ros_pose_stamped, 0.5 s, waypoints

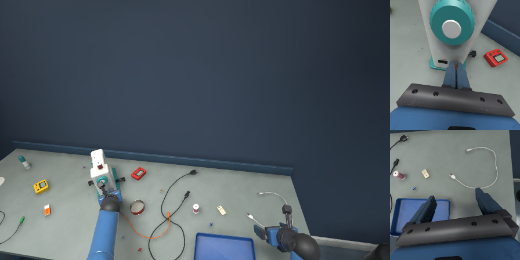R 487 -278 149, 63 7 -78, 11 -99 0, 94. L 692 447 63, 74 41 -53, 48 -88 0, 7. Base. Camera 114 1 897, 80 2 -60, 3 -100 0
right_pose: {position: {x: 0.4868, y: -0.2780, z: 0.1492}, orientation: {x: -0.941, y: -0.051, z: -0.334, w: 0.020}}
right_gripper: {position: 0.0940}
left_pose: {position: {x: 0.6924, y: 0.4474, z: 0.0632}, orientation: {x: -0.848, y: -0.218, z: -0.468, w: 0.120}}
left_gripper: {position: 0.0066}
base: {forward: 0.0000, left: 0.0000, turn_left: 0.000}

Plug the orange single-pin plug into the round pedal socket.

right_pose: {position: {x: 0.4882, y: -0.2772, z: 0.1486}, orientation: {x: -0.941, y: -0.051, z: -0.333, w: 0.019}}
left_pose: {position: {x: 0.7024, y: 0.4530, z: 0.0646}, orientation: {x: -0.845, y: -0.217, z: -0.474, w: 0.120}}
left_gripper: {position: 0.0000}
base: {forward: -0.0002, left: -0.0001, turn_left: 0.000}
